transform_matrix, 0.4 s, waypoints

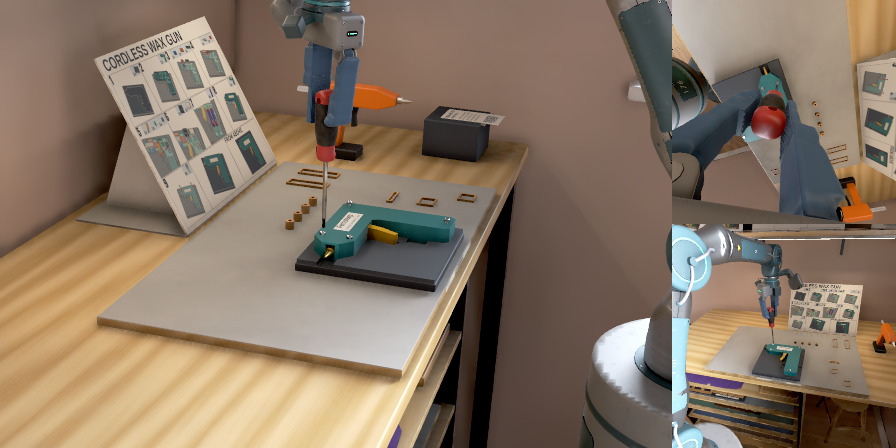R 583 -135 228, 2 1 -100, 78 -62 0, 31. Base. Camera 201 1349 628, 22 -91 -35, -97 -25 5
matrix: 0.623 0.782 0.016 0.583 0.782 -0.623 0.014 -0.135 0.021 0.004 -1.000 0.228; gripper: 0.031
base: 0.000 0.000 0.000

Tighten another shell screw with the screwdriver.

matrix: -0.160 0.987 -0.009 0.582 0.987 0.160 0.027 -0.148 0.028 -0.004 -1.000 0.238; gripper: 0.000
